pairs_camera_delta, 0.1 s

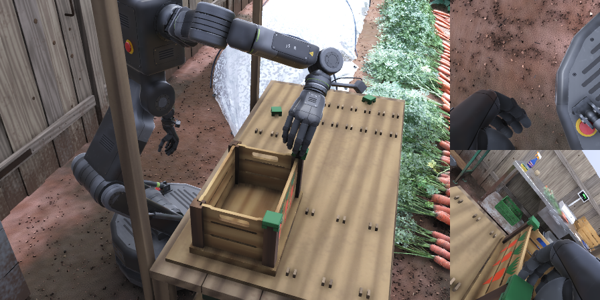R 193 -8 1104, -23 88 42, -29 35 -89, 31, tips 16 24 124, 21 70 126, 4 71 125, -12 64 121, -28 67 109. L -302 6 2194, -52 84 13, -64 -28 -72, 42, tips 15 -18 125, 21 -75 125, 4 -75 125, -12 -76 122, -27 -78 109. Base. Camera 1672, -1 -82 -57

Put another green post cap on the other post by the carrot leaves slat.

R: position x=-5 y=+2 z=-1 rotation rx=+0.0 ry=+0.3 rz=-0.4 grip=-15 thumb thumb_x=+2 thumb_y=+18 thumb_z=-4 index index_x=+0 index_y=-13 index_z=-3 middle middle_x=+0 middle_y=-6 middle_z=-2 ring ring_x=+0 ring_y=+1 ring_z=+0 little little_x=+0 little_y=+0 little_z=+0 | L: position x=+0 y=+0 z=+0 rotation rx=+0.1 ry=+0.0 rz=+0.0 grip=-1 thumb thumb_x=+0 thumb_y=+0 thumb_z=-1 index index_x=+0 index_y=+0 index_z=+0 middle middle_x=+0 middle_y=+0 middle_z=+0 ring ring_x=+0 ring_y=+0 ring_z=+0 little little_x=+0 little_y=+0 little_z=+0 | base forward=+0 left=+0 turn_left=+0.0
